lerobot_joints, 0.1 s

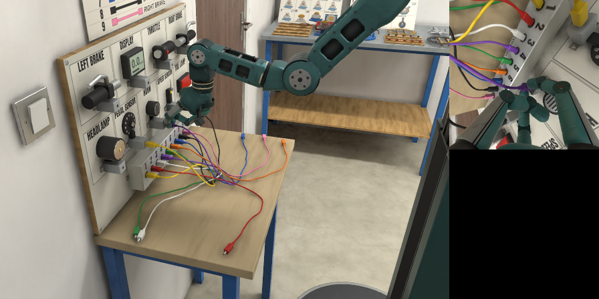R joints 0 32 72 0 -103 -1, 647 0 990, 66 1 -75, 75 1 66, 22, tips 0 29 106, 12 7 148, -12 7 148. Torso joints 816. Base. Camera 196 970 1511, 25 -83 -50, -96 -29 0
{"j1.pos": 0.1, "j2.pos": 31.8, "j3.pos": 72.3, "j4.pos": 0.1, "j5.pos": -103.2, "j6.pos": -0.6, "grip.pos": 15, "thumb_x.pos": 0.0, "thumb_y.pos": 29.2, "thumb_z.pos": 105.7, "index_x.pos": 12.3, "index_y.pos": 7.1, "index_z.pos": 148.3, "middle_x.pos": -12.1, "middle_y.pos": 7.0, "middle_z.pos": 148.1, "t1.pos": 816.2, "forward.pos": 0.0, "left.pos": 0.0, "turn_left.pos": 0.0}

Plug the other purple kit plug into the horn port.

{"j1.pos": 0.2, "j2.pos": 32.2, "j3.pos": 71.6, "j4.pos": 0.1, "j5.pos": -102.6, "j6.pos": -0.6, "grip.pos": 20, "thumb_x.pos": 0.0, "thumb_y.pos": 28.3, "thumb_z.pos": 104.1, "index_x.pos": 17.9, "index_y.pos": 10.9, "index_z.pos": 147.4, "middle_x.pos": -17.7, "middle_y.pos": 10.8, "middle_z.pos": 147.2, "t1.pos": 816.2, "forward.pos": 0.0, "left.pos": 0.0, "turn_left.pos": 0.0}
